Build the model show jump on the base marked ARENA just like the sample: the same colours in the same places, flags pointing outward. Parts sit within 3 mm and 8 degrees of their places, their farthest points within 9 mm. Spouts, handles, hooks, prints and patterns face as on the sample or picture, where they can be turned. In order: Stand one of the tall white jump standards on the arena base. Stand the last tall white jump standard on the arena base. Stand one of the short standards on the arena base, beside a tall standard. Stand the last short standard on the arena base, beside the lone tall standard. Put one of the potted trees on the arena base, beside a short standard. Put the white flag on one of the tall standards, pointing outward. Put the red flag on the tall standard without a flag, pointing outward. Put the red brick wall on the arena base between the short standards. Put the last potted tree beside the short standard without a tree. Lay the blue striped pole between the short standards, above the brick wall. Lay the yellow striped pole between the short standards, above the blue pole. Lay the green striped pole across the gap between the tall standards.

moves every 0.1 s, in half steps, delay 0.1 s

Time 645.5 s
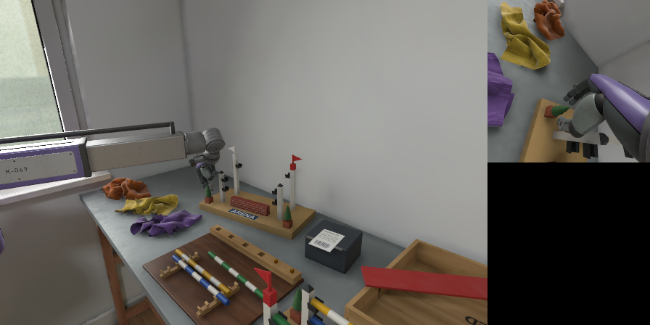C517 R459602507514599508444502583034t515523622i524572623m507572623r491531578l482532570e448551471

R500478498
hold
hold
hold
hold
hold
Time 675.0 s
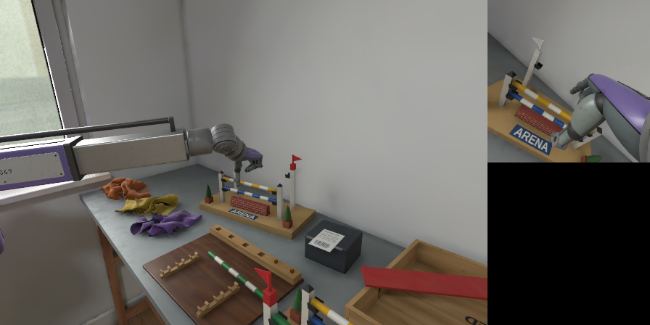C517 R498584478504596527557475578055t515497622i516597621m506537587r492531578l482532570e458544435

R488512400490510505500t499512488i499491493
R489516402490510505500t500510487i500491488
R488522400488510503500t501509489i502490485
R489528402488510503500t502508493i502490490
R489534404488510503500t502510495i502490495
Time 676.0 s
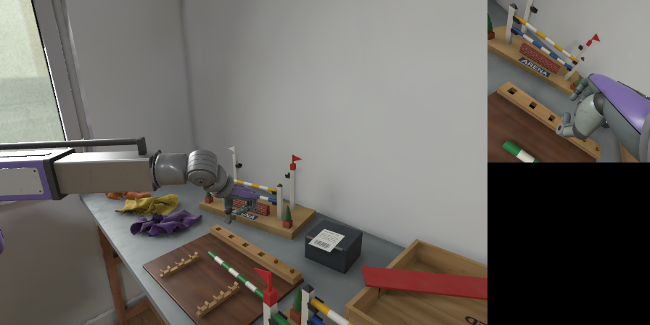C517 R492599427503600509571492570011t517527604i517570605m506536587r492531578l482532570e449551401

R489552418490510503500t500501500i500499500
R488550429490508503500t500501500
R491542442492506502500i500497499m500499498r500500499l501500499
R492532458494504502500i500499500m500500499r499500500l501500500
R497516478496504500500t500501500
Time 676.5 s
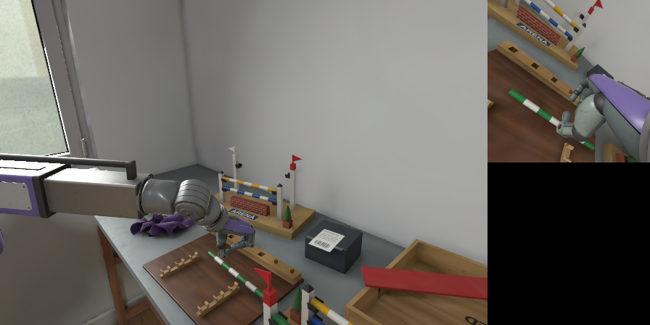C517 R489613407501600502576498565009t517528604i518567605m506536587r492531578l482532570e445561388

R498504492i500501501m500500501l500500501
Rm500500501
hold
hold
Rr501500500
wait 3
R500512500
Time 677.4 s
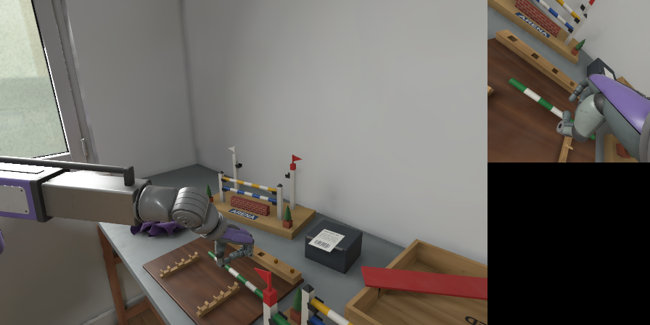C517 R489615404500600500577500564007t517529604i518566605m506536587r492531579l482532570e445563386

R500526500
R498534500
R498536500
R500532500
R500530500t500502500i500498499
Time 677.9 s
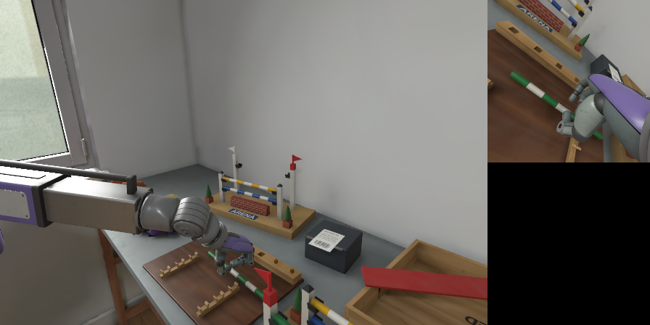C517 R489622404500600500577500564007t517529604i518566605m506536587r492531579l482532570e445569386

R498518500t500505500i500495499
R498508500
Ri501495499
Rt500502500i501495499
hold
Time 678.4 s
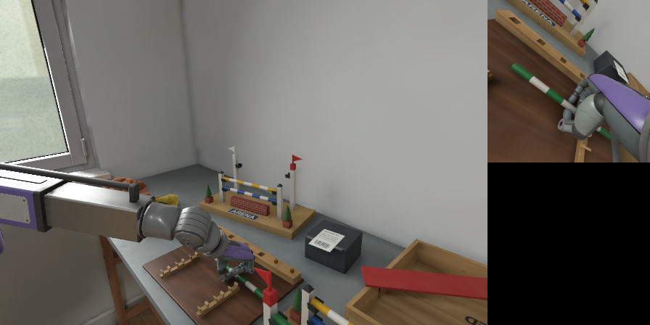C517 R489627404500600500577500564000t517533604i518562604m506536587r492531579l482532570e445573386

Ri499500500
Rt500500499i500499499m500500499r500500498l501500500
Rt500502498i500497498m500498496r500499496l501499496
Rl502499496
Rt501504498i501496498m500498496r500499496
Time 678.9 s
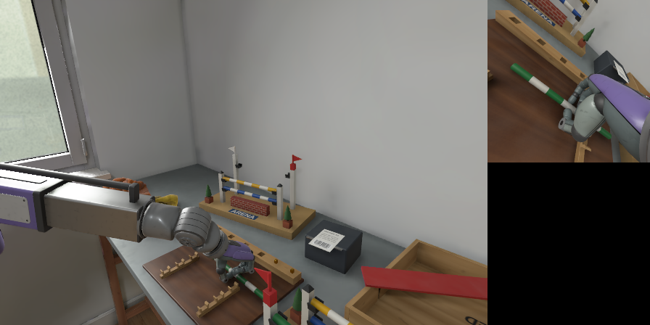C517 R489627404500600500577500564000t517534604i519559604m506536586r492531577l482532569e445573386

Rm500498496r500499496l501499496
Ri501496499m500498496r500499496l501499496
Rt500503499m500499496r500499496
Rm500499496r500499496l501500497
R500496502i500495498m500499496r500499496
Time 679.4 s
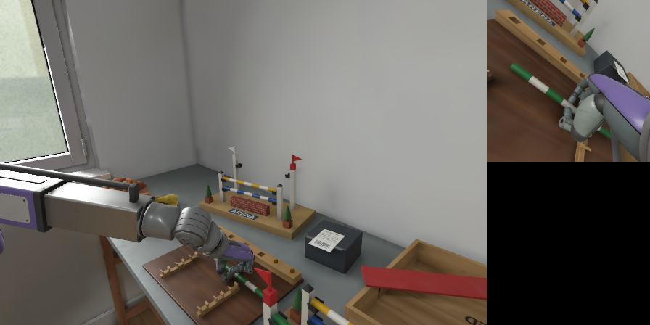C517 R489627404500600500577500564000t518536604i519559604m507533580r492530572l483530563e445573386

R500482502
R498468500m500500497r500500496l500501498
R498462500
R498466500
R498480500m500501498r499500497
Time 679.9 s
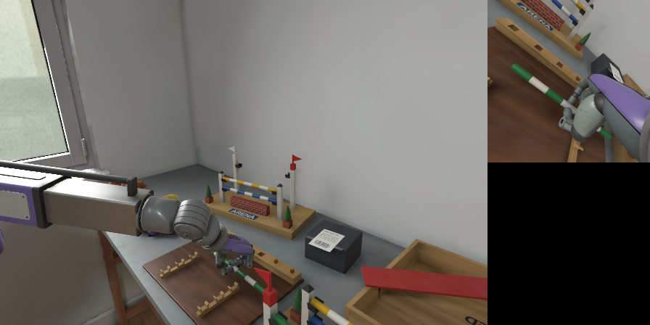C517 R489621404500600500577500564000t518536604i519559604m507532575r492529567l483531559e445568386

R500490500
hold
hold
hold
hold
R503486518502498498500
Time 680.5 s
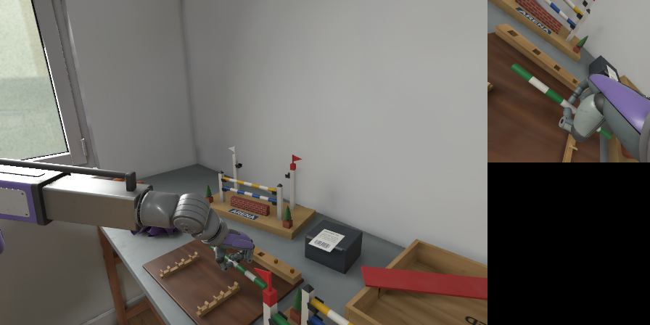C517 R489619404500600500577500564000t518536604i519559604m507533573r492529566l483531558e445566386

R508470538504496496500
R513454559508496494500
R516444573510494491500
R519438583512494491500
R519438587511494489500
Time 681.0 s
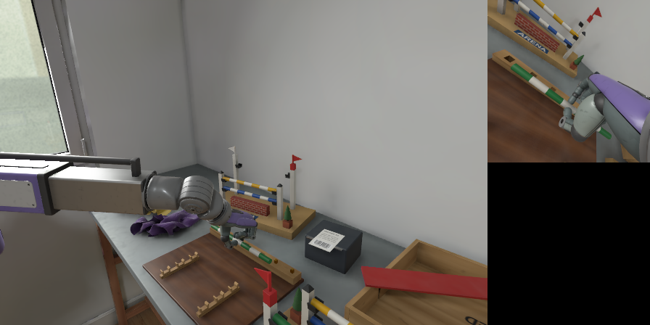C517 R493609417505600506574492567000t518536604i519559604m507533573r492529566l483531558e446560393

R519444589511494489500
R519446593511492489500
R519450597513492489500
R519454595513492489500
R517458597513494489500
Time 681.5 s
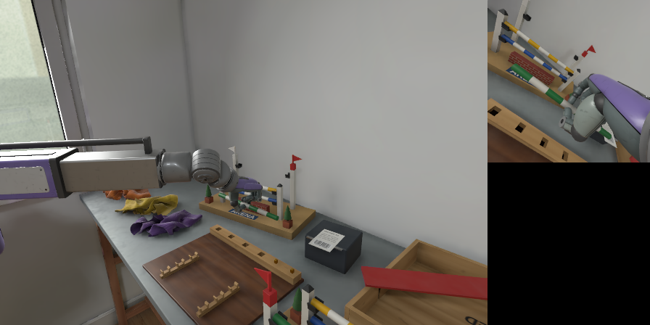C517 R499594442514598516568479570000t518536604i519559604m507533573r492529566l483531558e450552409

R518462599513494489500
R518468603513492487500
R518472601513492487500
R516478603513492489500
R516484603513492489500
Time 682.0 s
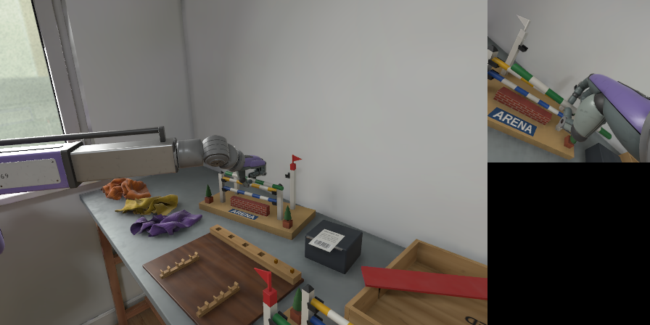C517 R504586469522594528561465571000t518536604i519559604m507533573r492529566l483531558e454549427

R516490605513492489500
R516494601511494487500
R513496585509494489500t499502498i501495497
R508498568510496491500
R504500542
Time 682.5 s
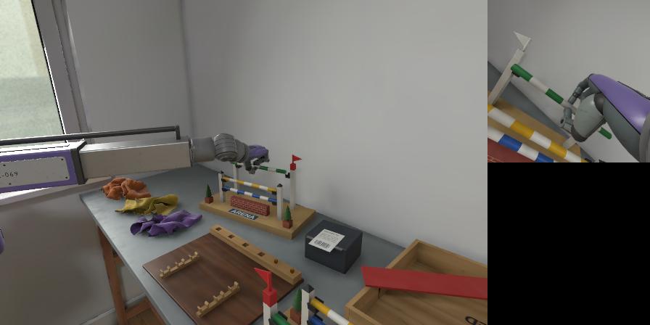C517 R509584496528588538553453571000t518536604i519558604m507533573r492529566l483531558e459552446

R501498518504498498500
hold
hold
R498498498
hold
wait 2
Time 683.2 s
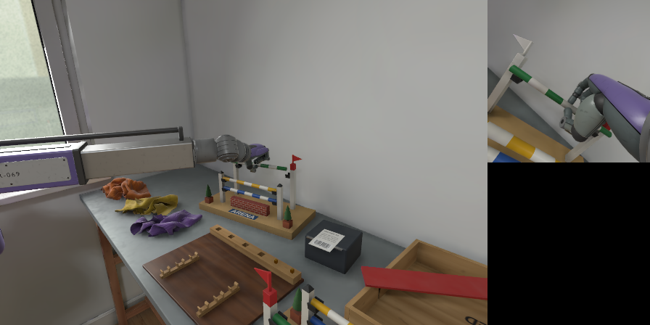C517 R509584500529587541551450570000t517536604i519558604m507533573r492529566l483531558e460554450

hold
R507504512500502500500
R515510525502504502500
R520514531502504502500
R519516525502504502500
R511518515
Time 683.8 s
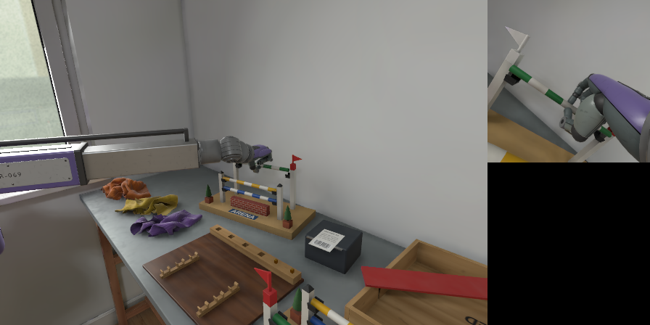C517 R513587505528587541553450568000t517536604i519558604m507533573r492529566l483531558e462556454

R502518506
R498514500
R498508500
hold
hold
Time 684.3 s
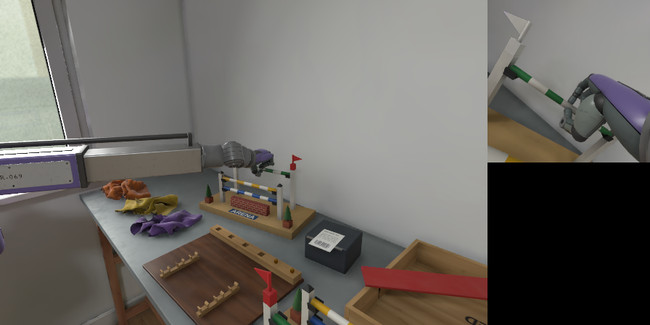C517 R514591506528587541554450568000t517536604i519558604m507533573r492529566l483531558e464560456

R498498498
hold
Rt500502499i501497498
Rt500501499i500499499r500500499
Rt500499500i500501500r500500499l499500500
Rr499500500l500500499
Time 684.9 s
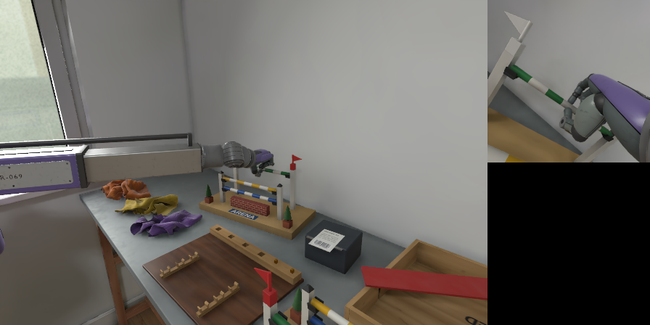C517 R514591506528587541554450568000t517536604i519559604m507533573r492529566l483531558e464560456

Rt500498500r499500500l501500500
Ri500501500r500500501l501500500
Rt500496501i499503500r501500500
Rt500494500i499508501m500501503r500500503l500500502
Rt500495500m500502505r500500505l500499506
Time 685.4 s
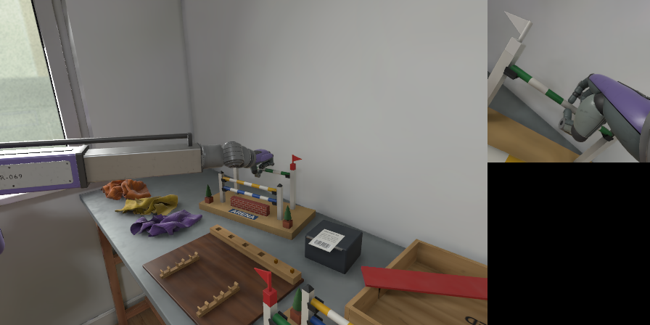C517 R514591506528587541554450568000t518533604i519561604m507533573r492529567l483531558e464560456

Ri499504500m500502509r500500506l500500505
R498494498m500501506r500500505l500501508
R494482492i500499500m500501504r500501503
R489466487m500501503r500502505l500501507
R487454481l500500504
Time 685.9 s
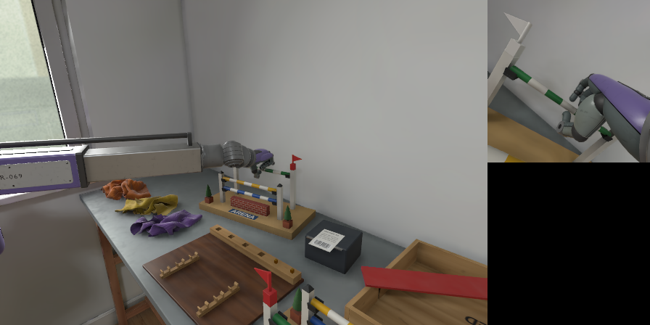C517 R513590506528587541554450568008t518528604i518567605m507535581r492529574l482531566e463559456

R487454481t500501500m499501503l500501502
R491468486l500501502
R494482492m500501502
R498492496m500500502
R498496498m500500502
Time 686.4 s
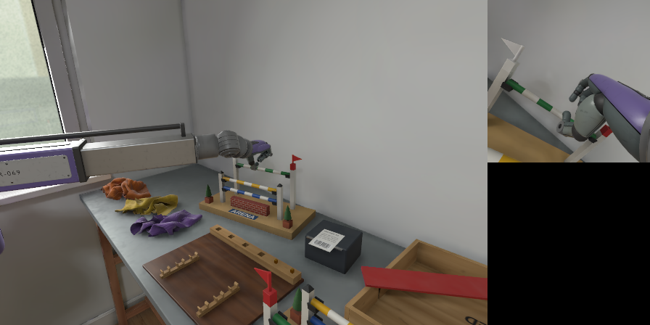C517 R511581502529587541554450568008t518529604i518567605m506536584r492531578l482532570e461551453

hold
Rm500500501
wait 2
R486490493t500496500i500503500
R469482486t499493501i499507500
R453472477t499490502i499510500
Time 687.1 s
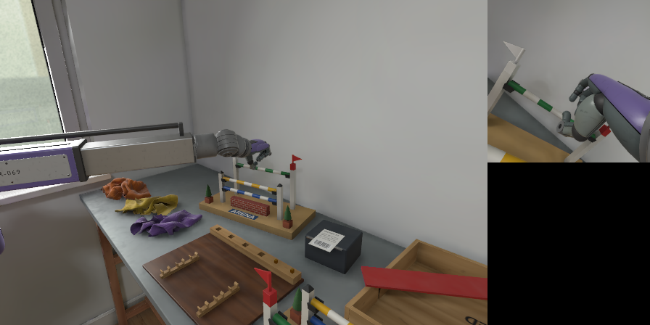C517 R509580501528587541554450568010t517528604i518568605m506536586r492531578l482532570e460551452

R440466469t498489503i498511502
R434462468t498491502i498508503
R434462468
R442468473
R455472478
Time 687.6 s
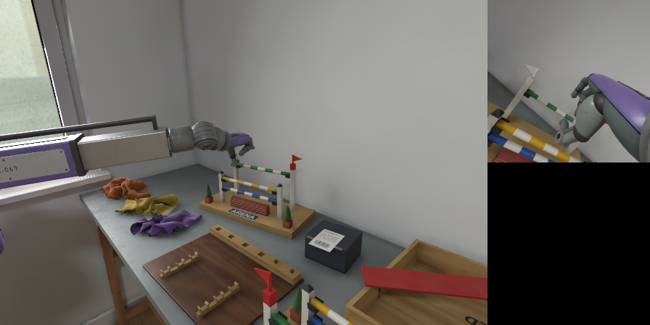C517 R494571494529586541554450568029t515515607i515581608m506536586r492531578l482532570e445544445

R471482486
R486492493
hold
R498498500
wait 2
R500498498
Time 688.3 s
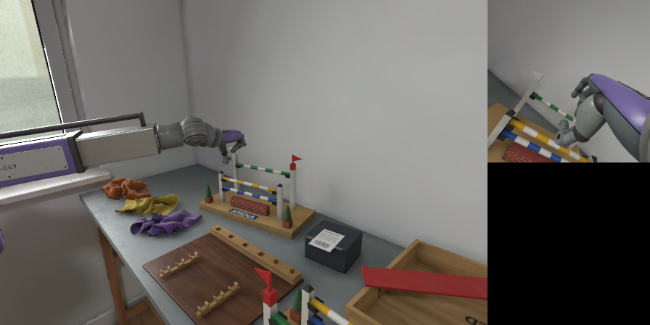C517 R488568491529587541554450568029t515514607i515581608m506536586r492531578l482532570e438541442

hold
hold
hold
hold
hold
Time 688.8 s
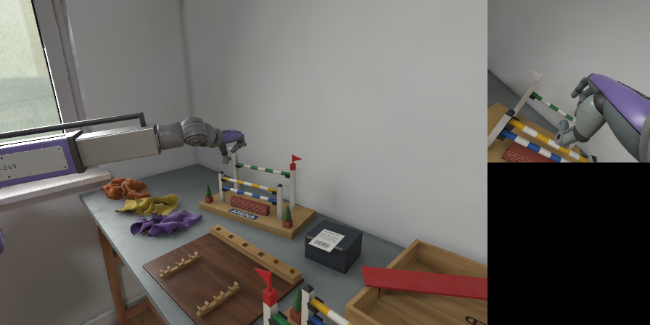C517 R489568491528587541554450568029t515514607i515581608m506536586r492531578l482532570e438541442

hold
hold
hold
hold
hold
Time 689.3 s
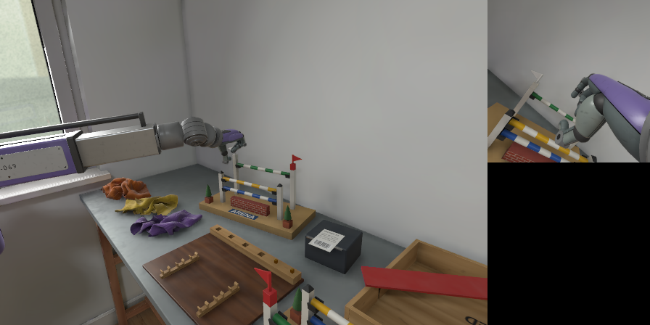C517 R489568491528587541554450568029t515514607i515581608m506536586r492531578l482532570e438541442

done
